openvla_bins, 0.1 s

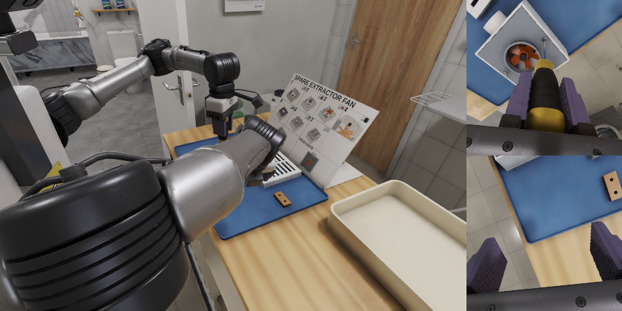R 27 48 619, -12 43 90, 97 -13 19, 94. L -31 -81 755, 0 83 56, -44 50 -74, 29. Base. Camera 598, 1 -82 -57

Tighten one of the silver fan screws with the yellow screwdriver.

128 128 128 128 128 128 254 128 128 128 128 155 148 2 128 128 128
